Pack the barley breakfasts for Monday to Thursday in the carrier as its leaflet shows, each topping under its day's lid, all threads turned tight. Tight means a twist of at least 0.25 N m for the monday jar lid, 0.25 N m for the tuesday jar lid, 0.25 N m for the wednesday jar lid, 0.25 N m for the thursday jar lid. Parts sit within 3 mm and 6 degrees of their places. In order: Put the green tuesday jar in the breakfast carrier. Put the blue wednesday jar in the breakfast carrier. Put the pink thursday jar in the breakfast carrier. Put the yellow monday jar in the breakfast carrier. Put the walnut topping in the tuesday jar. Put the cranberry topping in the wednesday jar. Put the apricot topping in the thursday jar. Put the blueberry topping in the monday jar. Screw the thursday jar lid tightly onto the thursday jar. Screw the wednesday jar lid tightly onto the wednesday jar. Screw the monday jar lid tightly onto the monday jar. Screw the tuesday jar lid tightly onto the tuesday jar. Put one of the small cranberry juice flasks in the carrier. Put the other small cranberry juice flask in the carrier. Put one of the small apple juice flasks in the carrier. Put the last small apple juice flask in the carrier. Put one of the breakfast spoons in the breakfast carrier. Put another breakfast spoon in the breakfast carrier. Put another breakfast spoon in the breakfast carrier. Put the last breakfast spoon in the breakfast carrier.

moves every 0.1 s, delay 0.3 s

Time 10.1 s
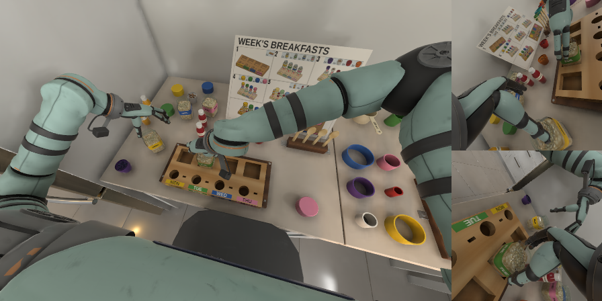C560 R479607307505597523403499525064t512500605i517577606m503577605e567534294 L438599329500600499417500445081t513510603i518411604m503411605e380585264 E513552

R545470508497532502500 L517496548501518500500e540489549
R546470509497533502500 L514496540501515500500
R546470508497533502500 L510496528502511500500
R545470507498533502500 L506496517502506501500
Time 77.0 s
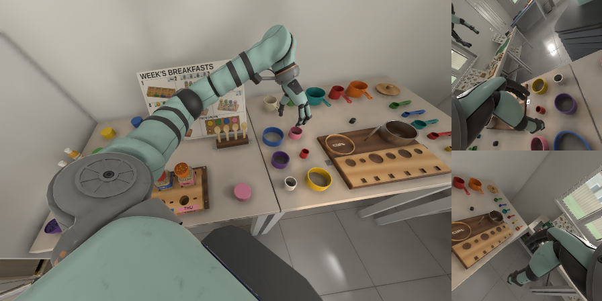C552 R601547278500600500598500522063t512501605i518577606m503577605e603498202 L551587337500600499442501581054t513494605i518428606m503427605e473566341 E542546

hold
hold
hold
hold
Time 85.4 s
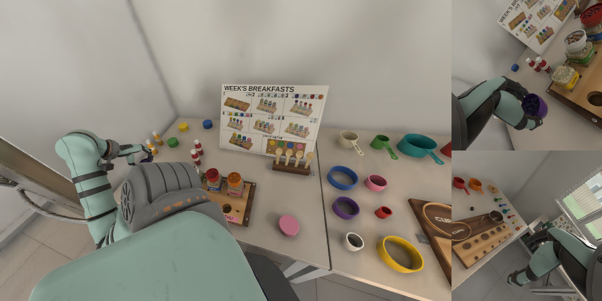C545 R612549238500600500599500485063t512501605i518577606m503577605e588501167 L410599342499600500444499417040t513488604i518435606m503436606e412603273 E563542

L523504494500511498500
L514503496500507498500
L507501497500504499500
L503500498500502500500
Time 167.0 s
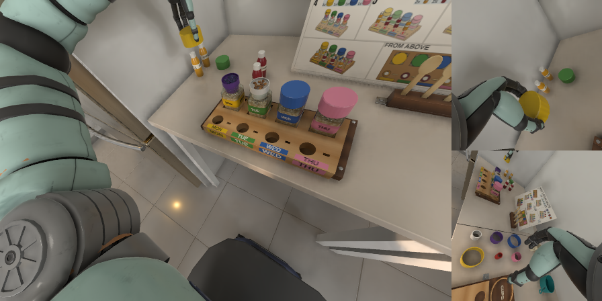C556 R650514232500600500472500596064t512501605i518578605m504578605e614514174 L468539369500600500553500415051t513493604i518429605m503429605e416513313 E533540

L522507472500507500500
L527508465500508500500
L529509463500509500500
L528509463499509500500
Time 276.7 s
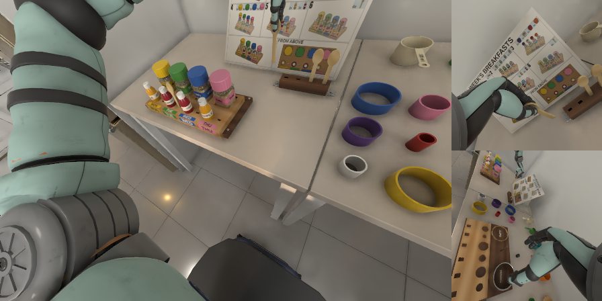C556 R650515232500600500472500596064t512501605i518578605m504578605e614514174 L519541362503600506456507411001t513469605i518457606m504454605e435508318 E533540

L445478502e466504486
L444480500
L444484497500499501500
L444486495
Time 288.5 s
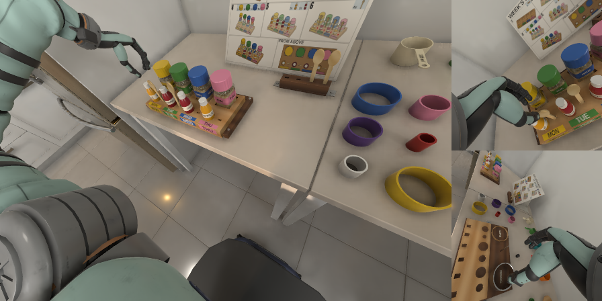C556 R650515233500600500472500596064t512501605i518578605m504578605e615514174 L427546358504600498462500407025t513479604i518442606m504442605e378530280 E533540

L543477472500502498500
L548491469499502498500
L550501468499502497500
L551508470499502497500
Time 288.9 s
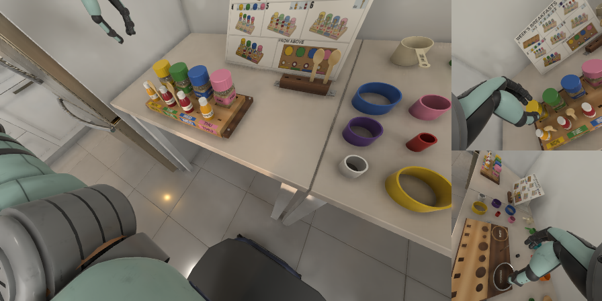C556 R650514232500600500472500596064t512501605i518578605m504578605e615514174 L437525351508600498460502408025t513479604i518442606m504442605e382524286 E533540

L553511475499502497500
L555512480499502496500
L556512486499502496500
L557513492499502497500e531482525
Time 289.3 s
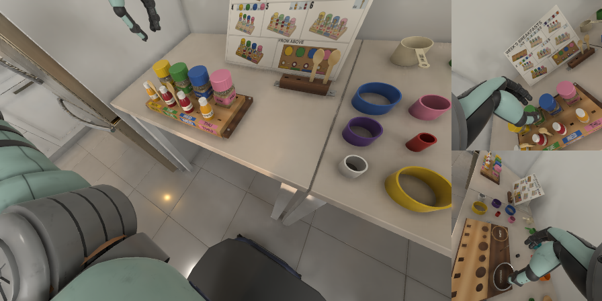C556 R650514232500600500472500596064t512501605i518578605m504578605e614514174 L459524338511599498458502409025t513479604i518442606m504442605e386519291 E533540

L558513499500502496500e537481525
L557512505500502496500
L556513511500502496500
L556513516500502496500
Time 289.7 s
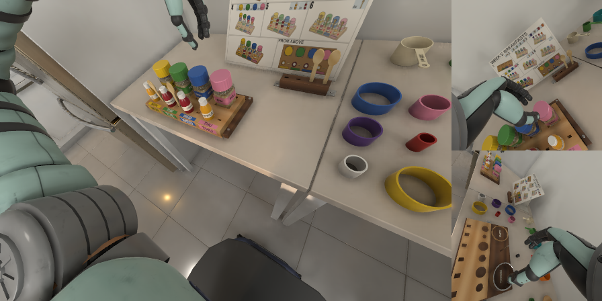C556 R650515232500600500472500596064t512501605i518578605m504578605e614514174 L484530332514599496456503410025t513479604i518442606m504442605e397512300 E533540

L554512519500502496500
L554512521500502496500
L554512522500502496500
L553512523501502496500e551507513
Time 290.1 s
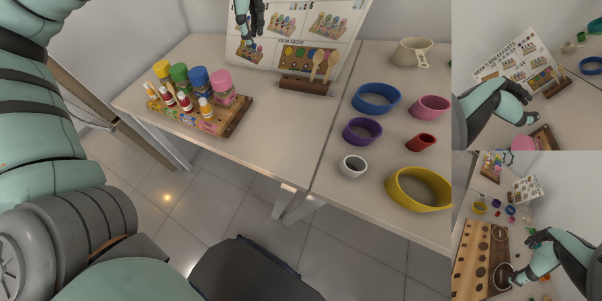C556 R650515232500600500472500596064t512501605i518578605m504578605e614514174 L510536337518598495453504412025t513479604i518442606m504442605e417507311 E533540

L548514521501502496500
L541516518
L528516513501501497500
L514515507
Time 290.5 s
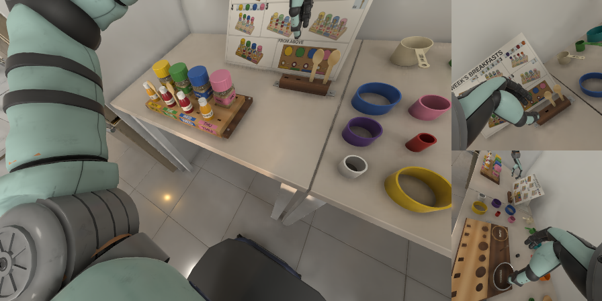C556 R650515232500600500472500596064t512501605i518578605m504578605e614514174 L534541346522597493450505413025t513479604i518442606m504442605e438508318 E533540

L505511504
L500506501
L499503500
hold
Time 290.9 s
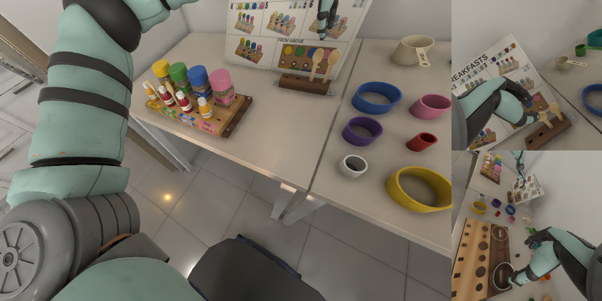C556 R650514232500600500472500596064t512501605i518578605m504578605e614514174 L548548351525597492449506414025t513479604i518442606m504442605e450513320 E533540

hold
hold
hold
hold
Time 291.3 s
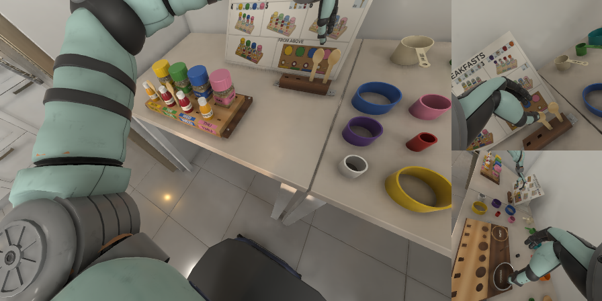C556 R650514232500600500472500596064t512501605i518578605m504578605e614514174 L548550352525596493449507414025t513479604i518442606m504442605e451514321 E533540

hold
L498498500
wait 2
L498499499
hold
L498503499
L498510499
L498516499
L498520499
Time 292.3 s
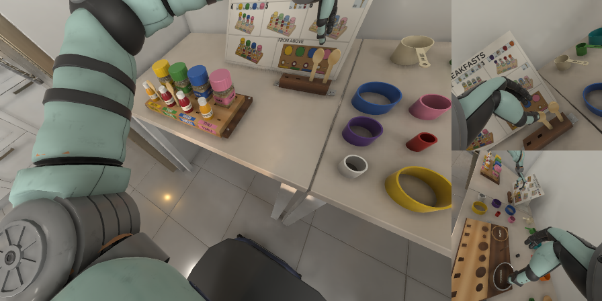C556 R650514232500600500472500596064t512501605i518578605m504578605e614514174 L548550352525596493449507414025t513479604i518442606m504442605e451514321 E533540

L498519499
L498513499
L498507499
hold
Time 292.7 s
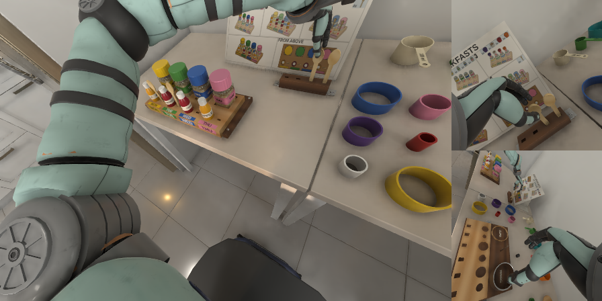C556 R650514232500600500472500596064t512501605i518578605m504578605e614514174 L548558352525597493449507414025t513479604i518442606m504442605e450517322 E533540

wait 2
Lt500495500i500506500m500505500
hold
Lt500495500i500507500m500505500
Lt500496500i500507500m500505500
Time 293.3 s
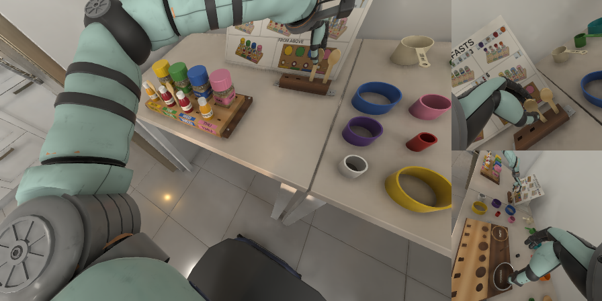C556 R650514232500600500472500596064t512501605i518578605m504578605e614514174 L548561352525596493449507414025t513479604i518442606m504442605e450519322 E533540

Lt500496500i500507500m500505500
Lt500496500i500507499m500505500
Lt500496500i500507499m500505500
Lt500496500m500505500
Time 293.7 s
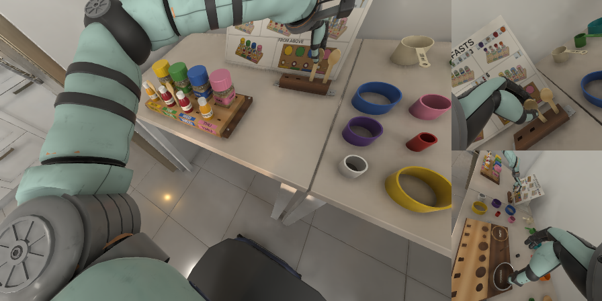C556 R650514232500600500472500596064t512501605i518578605m504578605e614514174 L548561352525596493449507414013t513474604i518449606m504448605e450519322 E533540

Lt500499500i500501500m500506500
Lt500496499i500502499m500501499
Lt500494498i500504499
Lt500493498i500504498
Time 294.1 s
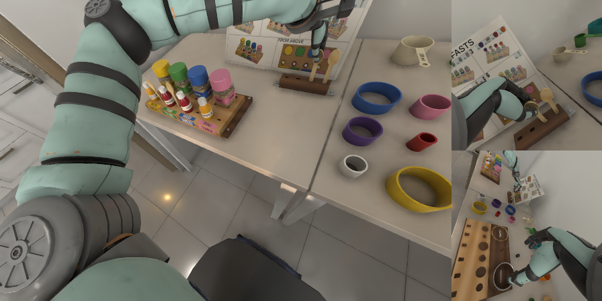C556 R650514232500600500472500596064t512501605i518578605m504578605e614514174 L548561352525596493449507414003t513470605i518456606m504454606e450519322 E533540

Lt500493498i499506498m500502499
hold
hold
L499498500500496499500
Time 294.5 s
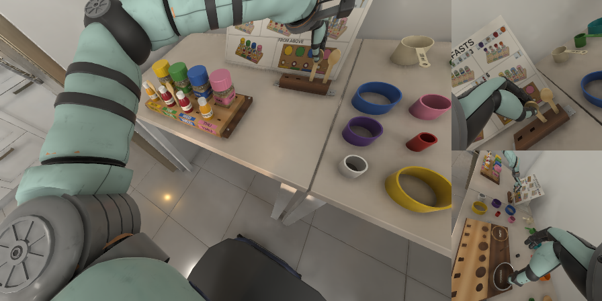C556 R650514232500600500472500596064t512501605i518578605m504578605e614514174 L548561352525596493449507414002t513470605i518457606m503454605e450519322 E533540

L499497500500492499500
L499494499500494500500
L499492499
L498489500
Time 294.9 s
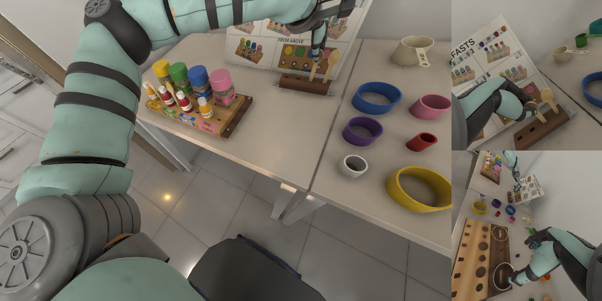C556 R650514232500600500472500596064t512501605i518578605m504578605e614514174 L548561352526596493451507413001t512470605i518457606m503454605e450518322 E533540

L498485500
L498483499e504491497
L499484499e504493497
L499488499
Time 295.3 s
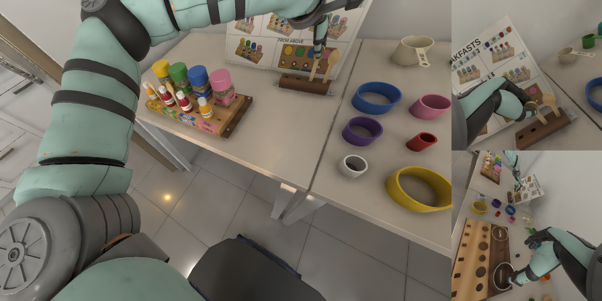C556 R650514232500600500472500596064t512501605i518578605m504578605e614514174 L548558352526596495456507410001t512470605i518457606m503455605e451517322 E533540

L498492500
L498495500
hold
L499498499
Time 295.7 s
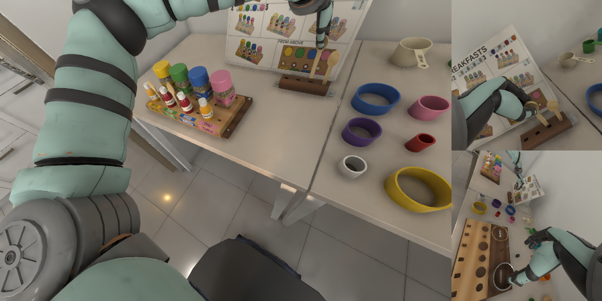C556 R650515232500600501472500596064t512501605i518578605m504578605e614514174 L548553352526596495456507411001t512470605i518457606m503455605e451514321 E533540

hold
hold
hold
L495486499500504500500
L491473498500508500500
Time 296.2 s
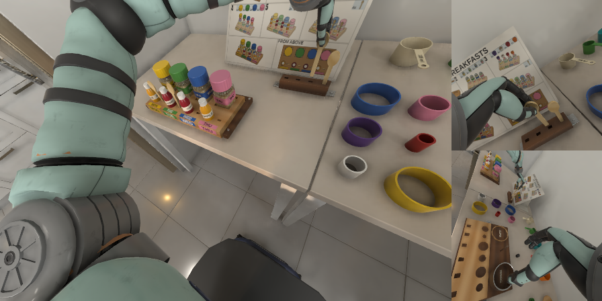C556 R650515232500600500472500596064t512501605i518578605m504578605e614514174 L548552352526596495456507410001t512470605i518457606m503455605e451513321 E533540

L484462495500513500500
L478455494500517500500
L477456494500516500500
L480463495500514500500
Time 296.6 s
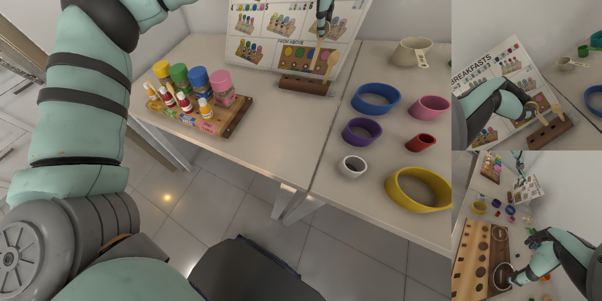C556 R650515232500600500472500596064t512501605i518578605m504578605e614514174 L545545351525596492448507415001t512470605i517457606m503455605e449512320 E533540

L485473496499511500500t502493498
L489483497499507500500
L494492498500503500500
L497496499
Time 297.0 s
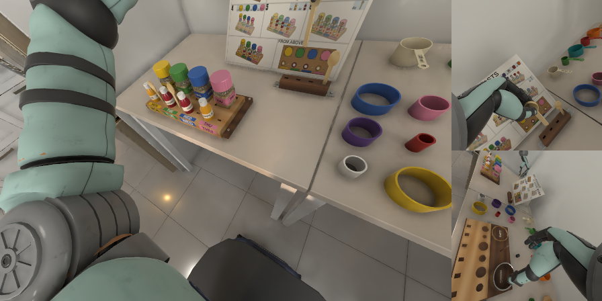C556 R650515232500600500472500596064t512501605i518578605m504578605e614514174 L537527349523596487430507429001t512470605i517457606m503455605e442509319 E533540

hold
hold
hold
Le506510505
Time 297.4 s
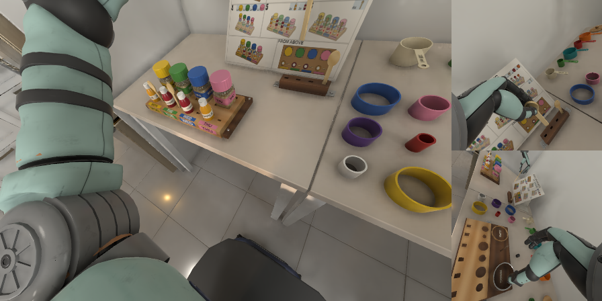C556 R650515232500600500472500596064t512501605i518578605m504578605e614514174 L535524349522596486427507432001t513470605i518457606m503455605e440509319 E533540

Le509522510
Le510526511
Lt501493498m500501500e513527509
Le517529509
Le518528507
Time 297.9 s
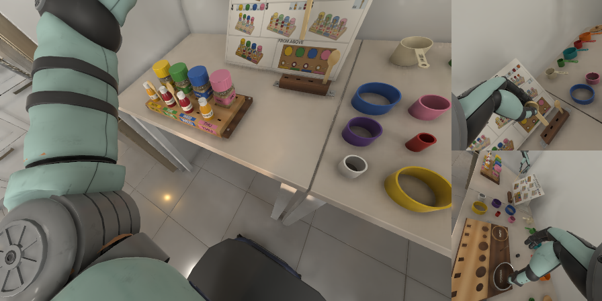C556 R650515232500600500472500596064t512501605i518578605m504578605e614514174 L535524348522596486427507432001t513470605i518457606m503455605e442513321 E533540

Le521529506
Le524528504
Le525526501
Le520520499
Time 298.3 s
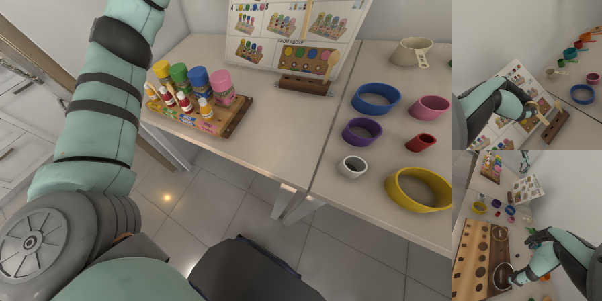C556 R650515232500600500472500596064t512501605i518578605m504578605e614514174 L535524348523596486427507432001t513470605i518457606m503454606e447525324 E533540

hold
hold
hold
L499499500
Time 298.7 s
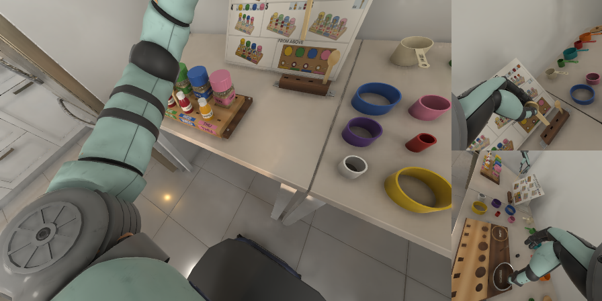C556 R650515232500600500472500596064t512501605i518578605m504578605e614514173 L535524349523596486427507432001t513470605i518457606m503454606e456535325 E533540

L497499499
L485499496500499500500
L471498492500497500500
L457498489500495499500
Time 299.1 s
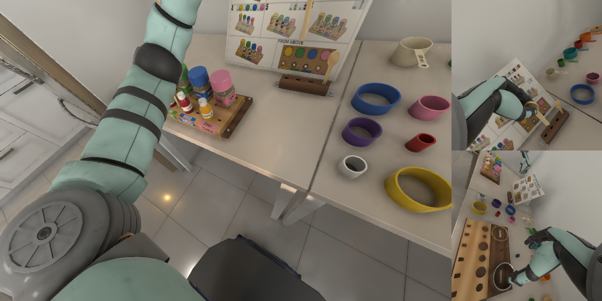C556 R650515232500600500472500596064t512501605i518578605m504578605e614514174 L535525349522596486427507432001t513470605i518457606m503454606e457535325 E533540

L447499487500493500500
L443499486499493500500
L443499485499493501500
L443499485499493501500e447497485
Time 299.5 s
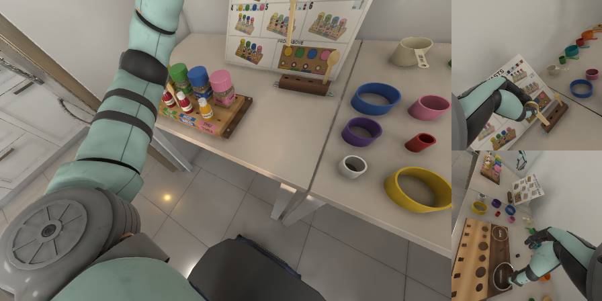C556 R650515232500600500472500596064t512501605i518578605m504578605e614514174 L524525346524596488431508429001t513470605i518457606m503454606e445536326 E533540

L443499485499493501500e446497479
L443500486499493501500e445495472
L443501485499493500500e449498467
Re501500503 L445507484499493501500e458512471
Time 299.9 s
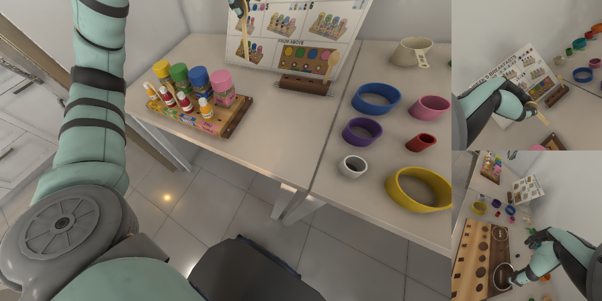C556 R650514232500600500472500596064t512501605i518578605m504578605e614514174 L499525340525596491439508421001t513470605i518457606m503454606e420535321 E533540

L448515486499494502500e472529480
L454526488499493502500e480544485
L463538490499493502500e486550486
L475538493499494502500e491543486
